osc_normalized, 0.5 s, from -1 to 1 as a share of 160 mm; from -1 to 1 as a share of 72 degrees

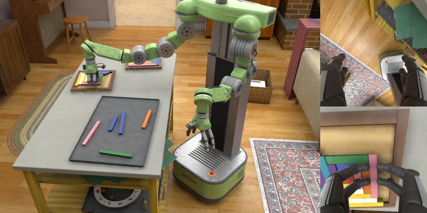R 510 -600 825, 0 0 -100, 70 72 0, 13, tips 18 -15 130, 18 14 131, -18 14 131, -18 -15 130. L 473 256 833, 0 1 -100, -19 -98 -1, 126, tips 18 74 147, 18 -74 147, -18 -74 147, -18 74 147. Base. Camera 1422 966 1848, -57 -59 -57, -71 70 -2

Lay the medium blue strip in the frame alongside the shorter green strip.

[0.049, 0.120, 0.238, 0.000, 0.000, 0.052, 0.61, 0.000, -0.027, 0.001, 0.000, 0.032, 0.000, 0.000, 0.032, 0.000, 0.000, -0.026, 0.000, 0.000, 0.000, 0.000, 0.000, 0.000, 0.000, -1.00, 0.000, 0.000, 0.000, 0.000, 0.000, 0.000, 0.000, 0.000, 0.000, 0.000, 0.000, 0.000, 0.000, 0.000, 0.000]
